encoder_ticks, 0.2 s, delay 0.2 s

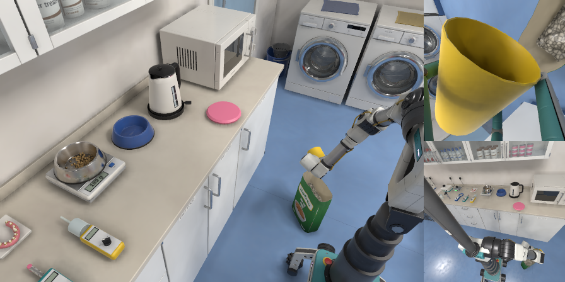R joints 15 47 -77 67 17 -75 21, 256 -627 473, -16 -74 -65, 75 34 -57, 47, tips 0 -69 201, 11 6 200, 1 8 197. Torso joints 351. Base. Camera 367 770 1798, 28 -68 -68, -92 -39 1
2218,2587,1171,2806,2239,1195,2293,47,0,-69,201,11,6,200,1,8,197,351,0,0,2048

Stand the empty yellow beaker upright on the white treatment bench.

2264,2748,1247,3015,2497,1151,2017,32,0,-52,203,9,-2,198,7,-9,193,351,0,0,2048
